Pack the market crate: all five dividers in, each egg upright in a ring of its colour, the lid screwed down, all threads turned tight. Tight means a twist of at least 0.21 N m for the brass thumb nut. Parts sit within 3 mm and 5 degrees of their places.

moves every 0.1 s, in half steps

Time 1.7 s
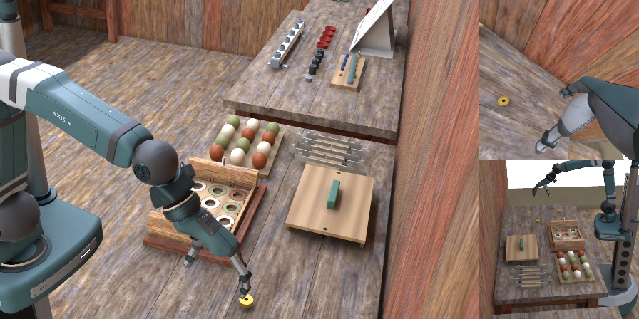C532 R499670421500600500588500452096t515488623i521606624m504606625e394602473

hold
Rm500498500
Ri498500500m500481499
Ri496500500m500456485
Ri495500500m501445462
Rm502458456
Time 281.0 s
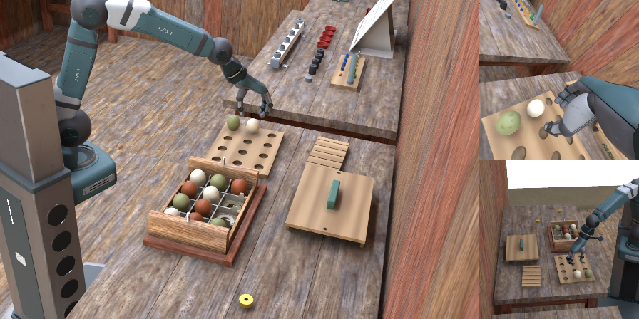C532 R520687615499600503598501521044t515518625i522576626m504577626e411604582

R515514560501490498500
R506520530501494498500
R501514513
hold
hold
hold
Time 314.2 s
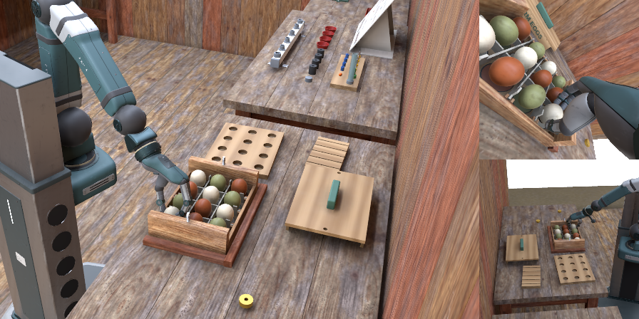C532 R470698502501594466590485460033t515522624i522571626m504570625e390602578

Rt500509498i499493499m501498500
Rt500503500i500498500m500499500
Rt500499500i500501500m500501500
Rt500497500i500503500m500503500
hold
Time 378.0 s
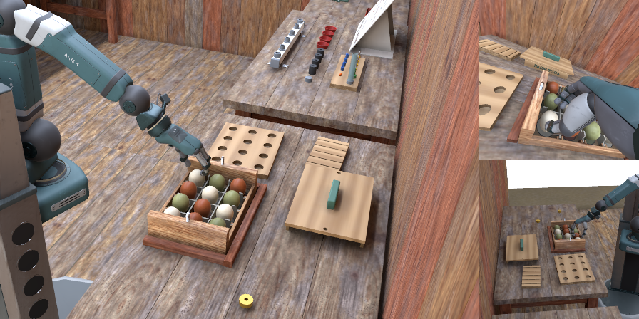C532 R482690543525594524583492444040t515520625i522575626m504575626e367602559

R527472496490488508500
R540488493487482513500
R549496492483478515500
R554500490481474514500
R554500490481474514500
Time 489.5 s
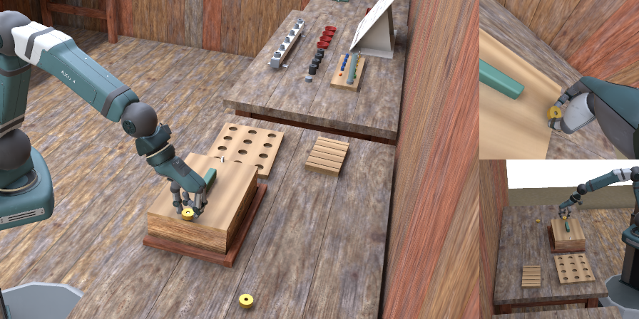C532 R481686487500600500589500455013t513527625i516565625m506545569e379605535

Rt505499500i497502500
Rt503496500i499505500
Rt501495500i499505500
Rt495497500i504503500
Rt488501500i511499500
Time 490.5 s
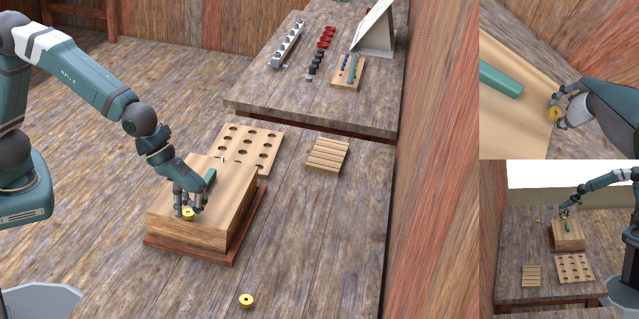C532 R481686487500600500589500455004t499533624i531559624m506545569e379605535

Rt508507500
Rt508505500i495495499
Rt509505499i495495498
R500502500t510505499i494496498
Rt511505499i493496498
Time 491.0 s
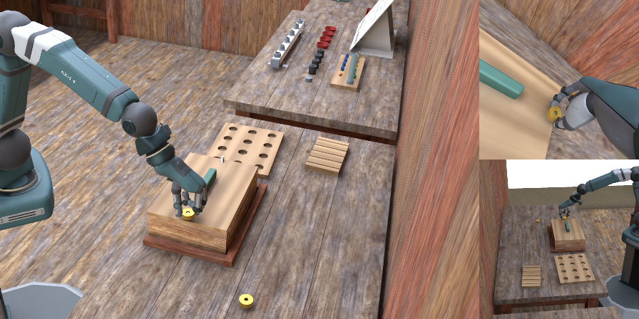C532 R481686487500600500589500455007t502531624i527561625m506545569e379605535

Rt512505499i492496498
Rt513506498i493495498
Rt513508498i494493498
Rt511509497i496492497
Rt506500500i496501500
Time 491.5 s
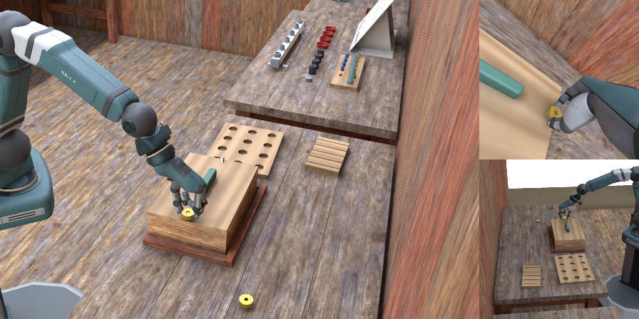C532 R481686487500600500589500455013t514527625i516566626m506545569e379605535

Rt504497500i498503500
Rt502496500i498505500
Rt498496500i501504500
Rt490499500i508501500
Rt484504500i515496500
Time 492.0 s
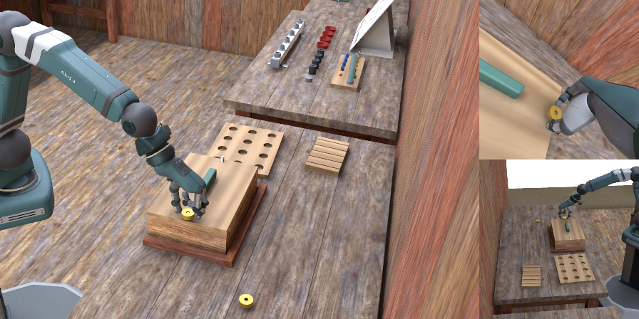C532 R481687487500600500589500455020t511523625i520570626m506545569e379605535

Rt483508499i516492499
Rt489509499i510491499
Rt498509500i502491499
Rt506510500i496491499
Rt508510499i494491498
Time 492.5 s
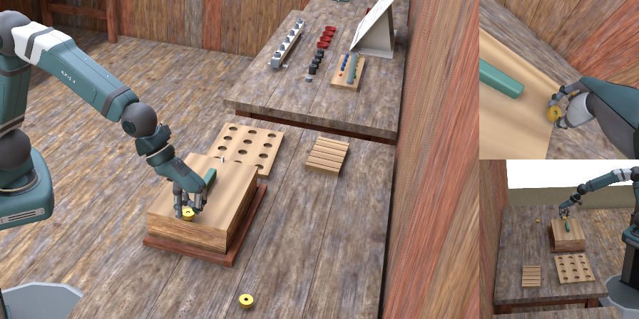C532 R481687487500600500589500455003t499533625i531559625m506545569e379605535

Rt508506500i495494499
Rt508505499i495495498
Rt509504499i494495498
Rt511504499i493496498
Rt513505499i493496498
Rt513506498i493495497
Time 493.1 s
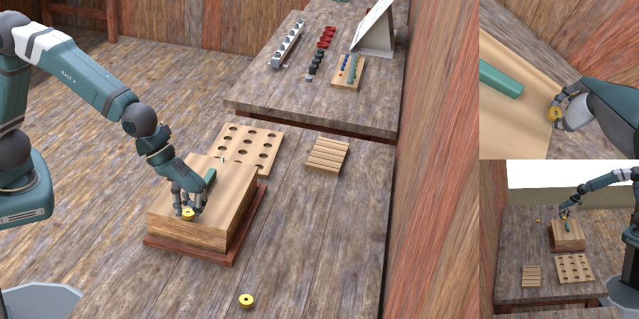C532 R481687488500600500589500455010t504529624i524563626m506545569e379605535

Rt513508498i493494497
Rt511509498i494492498
Rt509510498
Rt504499499i498502500
Rt502496499i499504499
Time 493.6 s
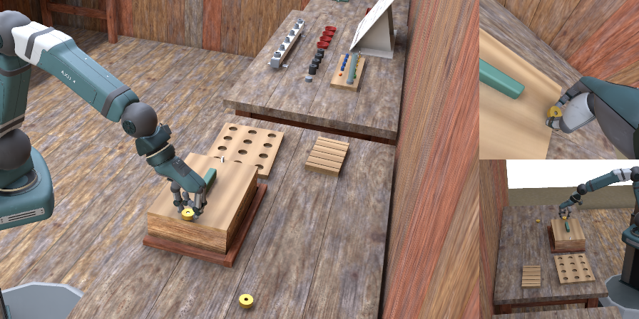C532 R481687488500600500589500455014t517526625i515566626m506545569e379605535

Rt499496499i499505499
Rt493497500i505503500
Rt486501500i513498500
Rt482506500i517493500
Rt486509500i513491500
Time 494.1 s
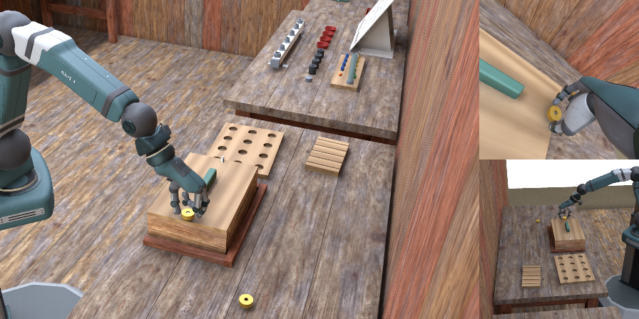C532 R481687487500600500589500455017t504524624i527568625m506545569e379605535

Rt495510500i505492500
Rt503510500i497491499
Rt508510500i494490498
Rt509506500i495493498
Ri496495498
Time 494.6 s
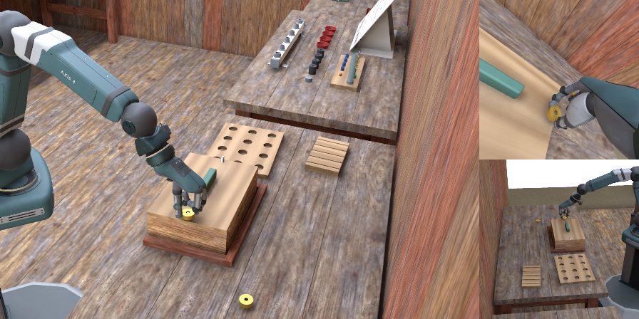C532 R481687487500600500589500455004t500533625i530558625m506545569e379605535

Rt509505499i495496498
Rt510505499i494496498
Rt511505499i493496498
Rt512506498i492496498
Rt512507498i492495498
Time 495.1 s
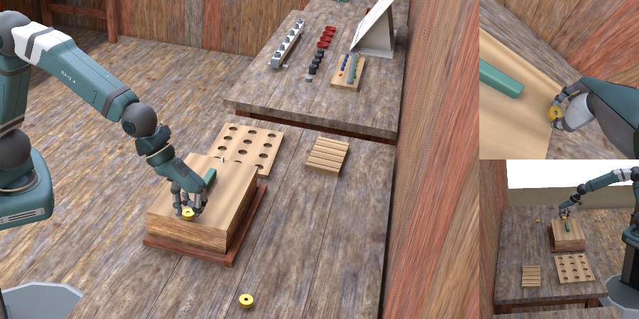C532 R481687487500600500589500455010t507528625i523563626m506545569e379605535

Rt511508498i493493498
Rt510509498
Rt505499500i497502500
Rt503496500i499504500
Rt502495500i499505500
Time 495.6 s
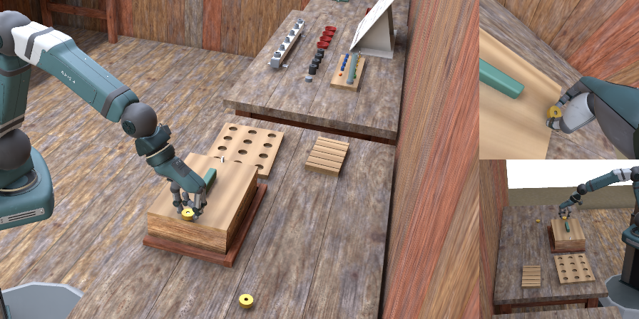C532 R481687487500600500589500455015t516525625i515567626m506545569e379605535

Rt497497499i503504499
Rt489500499i510501499
Rt483505500i515496500
Rt484508500i516492500
Rt491509500i508491500
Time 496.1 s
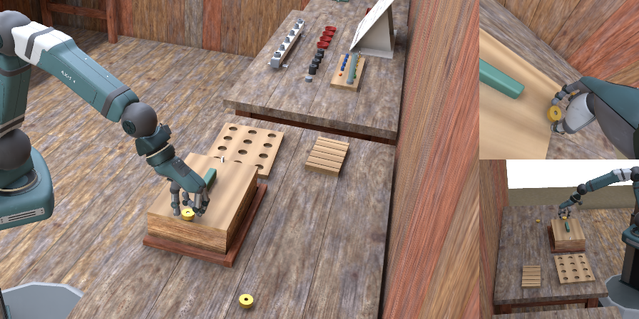C532 R481687487500600500589500455015t501526625i530567625m506545569e379605535

Rt500510499i500491499
Rt507510499i495490498
Rt508509499i494491498
Rt508505500i496495499
Rt508504500i495496499
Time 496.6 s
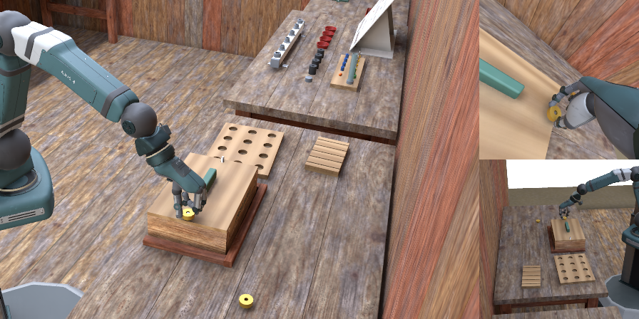C532 R481687487500600500589500455003t500534624i529558625m506545569e379605535

Rt510504499i495496498
Rt511504499i494497498
Rt512505499i493496498
Rt512506498i492496498
Rt512507498i493494498
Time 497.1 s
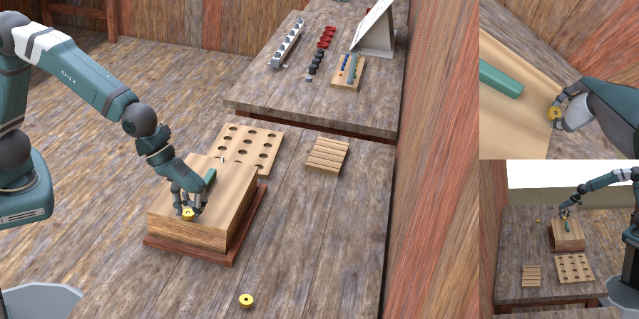C532 R481687487500600500589500455011t508528625i521564625m506545569e379605535

Rt511508498i495493498
hold
Rt505498500i498503500
R500500500t503495500i498506500
Rt500495500i500505500
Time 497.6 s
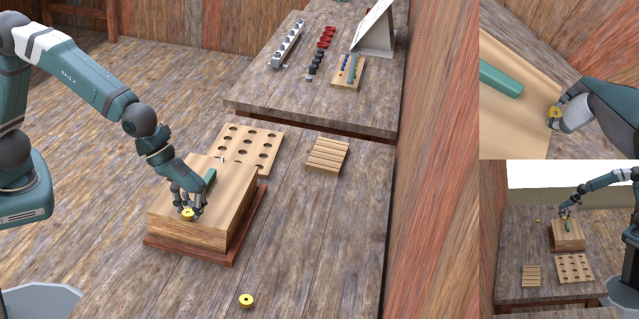C532 R481687488500600500589500455016t517525625i515568626m506545569e379605535

Rt493498500i507502500
Rt485503500i514497500
Rt482507500i516493500
Rt487509499i511492499
Rt497509499i504492499
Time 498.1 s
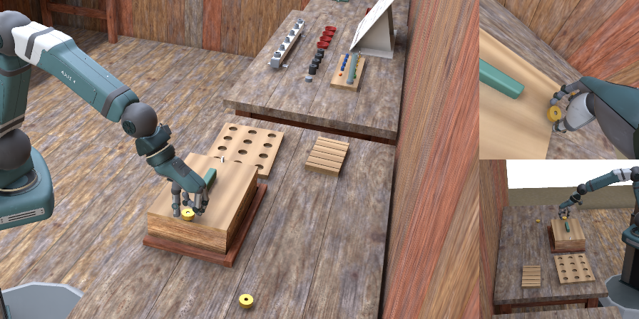C532 R481687487500600500589500455012t498528625i531564626m506545569e379605535

Rt505510499i497491498
Rt508510499i494490498
Rt508506500i495494499
Rt508505500
Rt509504499i495496498
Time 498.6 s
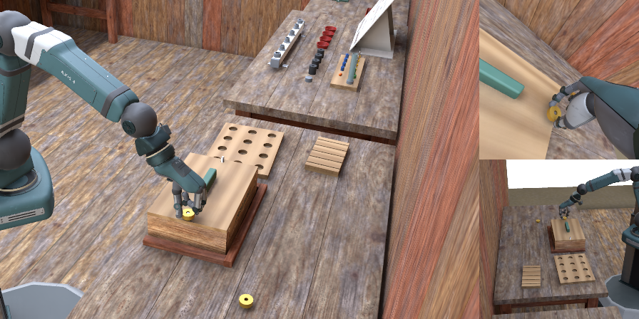C532 R481687487500600500589500455004t501533624i529559625m506545569e379605535

Rt510504499i494496498
Rt512504499i493496498
Rt512506499i492496498
Rt513507498i493495498
Rt512508498i494493498
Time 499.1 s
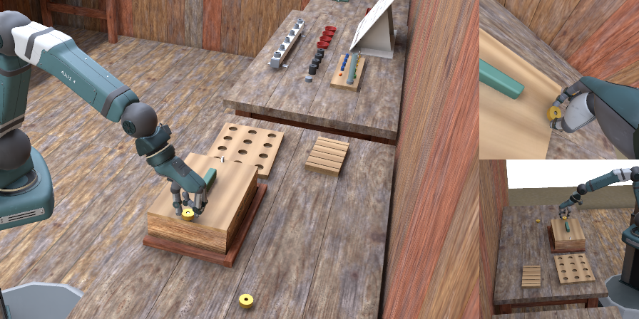C532 R481687487500600500589500455012t509527625i520565626m506545569e379605535

Ri496492498
Rt505499500i497502500
Rt503496500i498505500
Rt502496499
Rt496497499i504503499
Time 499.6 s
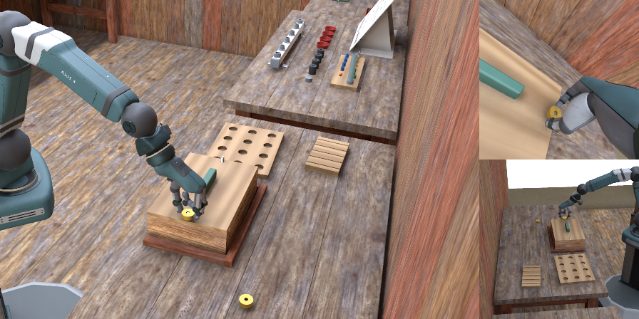C532 R481687487500600500589500455018t517524625i515569626m506545569e379605535

Rt488501500i512499500
Rt482505500i516495500
Rt484508500i514492500
Rt493509499i507491499
Rt502510500i499491499
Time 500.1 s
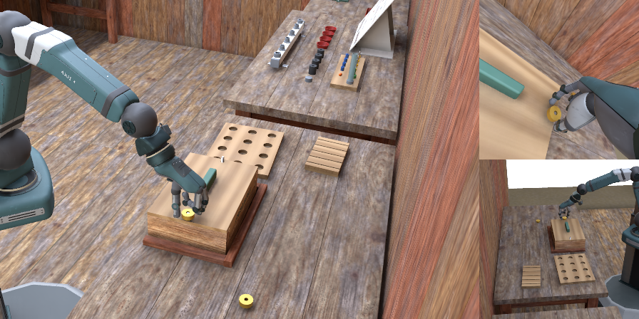C532 R481687487500600500589500455009t498529624i533563625m506545569e379605535

Rt507511500i494490498
Rt508507500
Rt508506500
Rt509505499i495495498
Rt510504499i494496498
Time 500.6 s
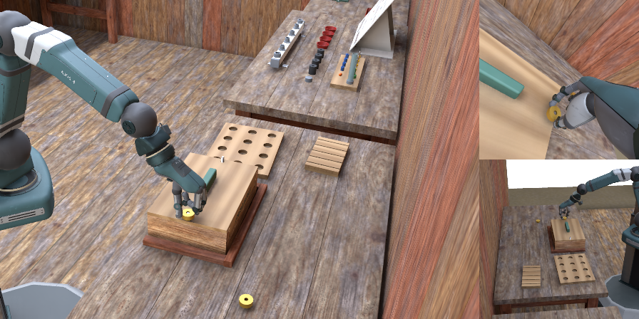C532 R481687487500600500589500455005t501532624i529560625m506545569e379605535

Rt511504499i492496498
Rt512505498i492496497
Rt513507498i493495498
Rt512508498i493493498
Rt511509498
